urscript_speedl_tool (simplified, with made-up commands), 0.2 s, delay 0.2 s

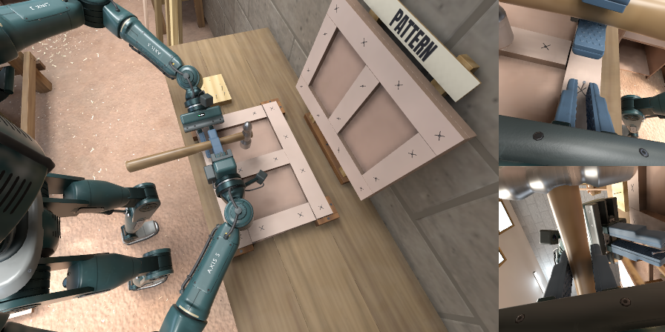R -66 517 324, -33 0 94, 0 100 0, 23. L -77 601 327, 29 53 -80, -94 0 -35, 13. Base. Camera 646, 4 90 43, 100 -5 0

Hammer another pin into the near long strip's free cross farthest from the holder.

right: speedl(in_tool([-0.047, -0.010, 0.009, 0.00, 0.00, 0.00]), a=5)
right: rq_move(254)
left: speedl(in_tool([-0.004, 0.054, -0.123, -0.12, 0.28, 0.05]), a=5)
left: rq_move(226)
set_base([0.000, 0.000, 0.00])
